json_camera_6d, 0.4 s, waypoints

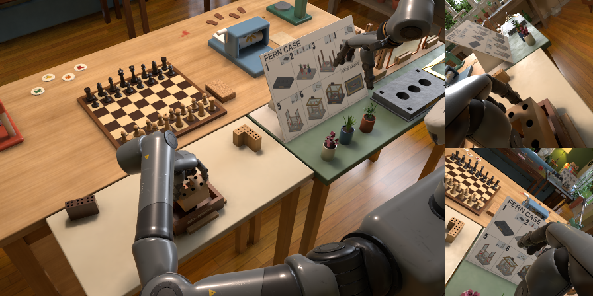R 341 -196 1071, 1 70 71, -47 -62 62, 96, tips 17 -13 122, 29 106 123, 6 107 125, -18 107 121. L -86 98 1095, 9 68 73, -71 56 -43, 53, tips 16 2 125, 27 -90 126, 6 -45 63, -14 -43 56. Base. Camera 1761, -1 -71 -71
{"right": {"position": [0.341, -0.196, 1.071], "rotation": [-0.880, 0.343, -0.329, -0.475, -0.622, 0.622], "gripper": 0.096, "thumb": [0.017, -0.013, 0.122], "index": [0.029, 0.106, 0.123], "middle": [0.006, 0.107, 0.125], "ring": [-0.018, 0.107, 0.121]}, "left": {"position": [-0.086, 0.098, 1.095], "rotation": [0.700, 0.481, -0.528, -0.709, 0.557, -0.432], "gripper": 0.053, "thumb": [0.016, 0.002, 0.125], "index": [0.027, -0.090, 0.126], "middle": [0.006, -0.045, 0.063], "ring": [-0.014, -0.043, 0.056]}, "base": [0.000, 0.000, 0.000]}

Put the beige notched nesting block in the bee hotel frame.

{"right": {"position": [0.341, -0.196, 1.071], "rotation": [-0.880, 0.343, -0.329, -0.475, -0.622, 0.622], "gripper": 0.096, "thumb": [0.017, -0.013, 0.122], "index": [0.029, 0.106, 0.124], "middle": [0.006, 0.107, 0.125], "ring": [-0.018, 0.107, 0.121]}, "left": {"position": [-0.088, 0.110, 1.108], "rotation": [0.693, 0.486, -0.532, -0.716, 0.550, -0.430], "gripper": 0.038, "thumb": [0.017, -0.011, 0.127], "index": [0.027, -0.078, 0.126], "middle": [0.006, -0.045, 0.063], "ring": [-0.013, -0.043, 0.057]}, "base": [0.000, 0.000, 0.000]}
